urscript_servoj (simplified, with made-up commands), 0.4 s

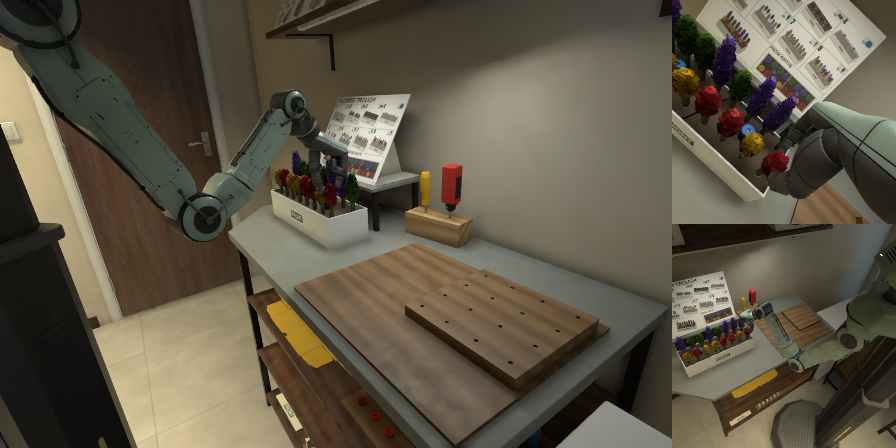R joints 29 20 112 -3 -95 3, 591 -270 188, 0 0 -100, 84 -55 0, 27, tips 19 25 149, 20 89 150, 8 54 76, -13 51 68. Torso joints 693. Base. Camera -368 -574 446, 89 27 -35, 26 -96 -8
servoj([0.5010, 0.3463, 1.9551, -0.0498, -1.6576, 0.0542])
rq_move(194)
set_thumb([0.019, 0.025, 0.149])
set_index([0.020, 0.089, 0.150])
set_middle([0.008, 0.054, 0.076])
set_ring([-0.013, 0.051, 0.068])
set_torso([0.693])
set_base([0.000, 0.000, 0.0000])

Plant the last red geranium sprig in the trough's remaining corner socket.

servoj([0.5968, 0.3643, 2.0900, 0.0129, -1.7275, -0.0111])
rq_move(180)
set_thumb([0.019, 0.019, 0.149])
set_index([0.020, 0.093, 0.150])
set_middle([0.008, 0.053, 0.089])
set_ring([-0.013, 0.048, 0.079])
set_base([0.000, 0.000, -0.0003])
